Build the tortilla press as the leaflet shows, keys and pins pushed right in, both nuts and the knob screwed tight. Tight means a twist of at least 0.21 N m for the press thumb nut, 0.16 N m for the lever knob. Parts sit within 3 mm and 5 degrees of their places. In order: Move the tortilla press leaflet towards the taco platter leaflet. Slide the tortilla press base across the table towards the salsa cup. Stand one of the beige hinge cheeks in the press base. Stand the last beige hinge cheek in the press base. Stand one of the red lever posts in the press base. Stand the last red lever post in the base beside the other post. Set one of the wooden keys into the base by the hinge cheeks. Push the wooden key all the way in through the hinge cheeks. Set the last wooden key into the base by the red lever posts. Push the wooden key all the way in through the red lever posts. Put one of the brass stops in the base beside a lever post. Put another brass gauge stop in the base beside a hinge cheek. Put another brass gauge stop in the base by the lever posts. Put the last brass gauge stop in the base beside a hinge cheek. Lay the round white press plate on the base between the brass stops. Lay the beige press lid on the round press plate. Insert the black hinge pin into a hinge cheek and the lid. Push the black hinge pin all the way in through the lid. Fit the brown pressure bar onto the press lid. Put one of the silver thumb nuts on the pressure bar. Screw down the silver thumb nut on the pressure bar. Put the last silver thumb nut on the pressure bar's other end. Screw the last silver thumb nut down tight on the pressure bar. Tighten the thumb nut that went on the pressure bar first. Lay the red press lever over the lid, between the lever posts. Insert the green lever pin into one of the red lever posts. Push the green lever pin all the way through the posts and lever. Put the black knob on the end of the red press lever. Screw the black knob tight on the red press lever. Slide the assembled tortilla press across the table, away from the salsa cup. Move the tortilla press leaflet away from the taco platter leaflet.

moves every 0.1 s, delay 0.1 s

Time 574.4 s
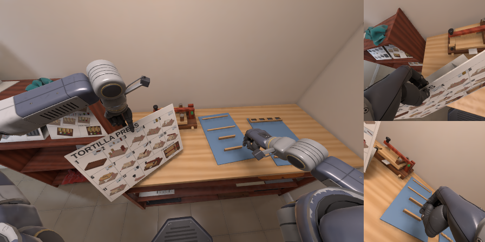C546 R576622330496598520481479596000t521544580i517548624m506544575r490540566l478538559e628572229 L455593328517597480563474427000t514461624i524449625m501449624r490457555l478458550e394546282

L523503504500516500500m503514492e511499512
L523504505500515500500
L523504506501515499500
L524504506501515499500i494517492m498511494
L523503506500515500500
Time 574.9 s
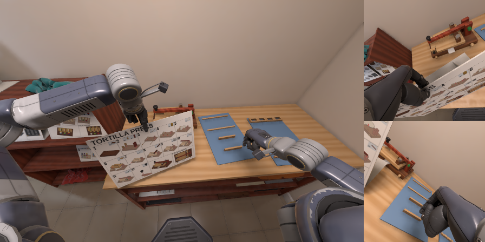C546 R576622330496598520481479596000t521544580i517548624m506544575r490540566l478538559e628572229 L467596331510597476538474411000t515461624i525450625m507448625r490457555l478458550e400548289

L523503507500515500500
L520503506500513499500m501514492
L517503505500511499500e510502508
L512502503501509500500
L508500501501506500500
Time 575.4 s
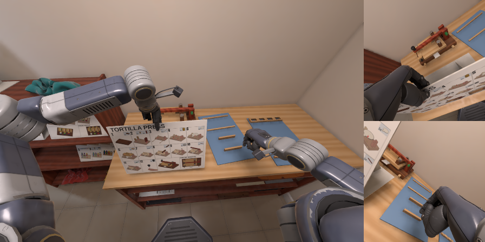C546 R576622330496598520481479596000t521544580i517548624m506544575r490540566l478538559e628572229 L478598335504597474517474405000t514461624i526451625m505448625r490457555l478458550e406550294

L504499500
hold
Li492516492
hold
L499499498
